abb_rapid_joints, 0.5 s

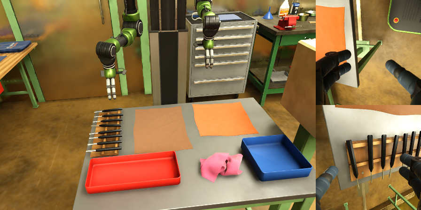R joints 15 -13 107 -6 -107 -27, 399 -293 961, 43 8 -90, 89 16 44, 99, tips 0 -58 146, 12 58 147, -12 58 147. L joints 0 -49 137 0 -109 0, 169 222 1019, 32 0 -95, -95 0 -32, 55, tips 0 37 146, 12 -36 147, -12 -36 147. Torso joints 838. Base. Camera 1425 -12 1560, -84 -4 -54, -3 100 -4
T_ROB_R: MoveAbsJ [15.2,-13.1,107.3,-6.4,-106.9,-26.5], vmax, fine, tool0;
T_ROB_R: g_MoveTo 98.8;
T_ROB_R: Set_thumb [0.0,-58.3,145.9];
T_ROB_R: Set_index [11.5,57.6,146.7];
T_ROB_R: Set_middle [-11.5,57.6,146.7];
T_ROB_L: MoveAbsJ [0.4,-48.9,136.6,-0.4,-108.7,-0.4], vmax, fine, tool0;
T_ROB_L: g_MoveTo 55.1;
T_ROB_L: Set_thumb [0.0,36.6,145.6];
T_ROB_L: Set_index [11.5,-35.6,147.1];
T_ROB_L: Set_middle [-11.5,-35.6,147.1];
Set_torso [837.5];
Set_base [0.0,0.0,0.0];

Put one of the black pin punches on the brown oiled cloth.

T_ROB_R: MoveAbsJ [14.9,-11.9,103.8,-7.4,-106.7,-26.8], vmax, fine, tool0;
T_ROB_R: g_MoveTo 82.7;
T_ROB_R: Set_thumb [0.0,-50.4,145.9];
T_ROB_R: Set_index [11.5,48.4,146.7];
T_ROB_R: Set_middle [-11.5,48.4,146.7];
T_ROB_L: g_MoveTo 55.2;
T_ROB_L: Set_thumb [0.0,36.8,145.6];
T_ROB_L: Set_index [11.5,-36.1,147.0];
T_ROB_L: Set_middle [-11.5,-36.1,147.0];
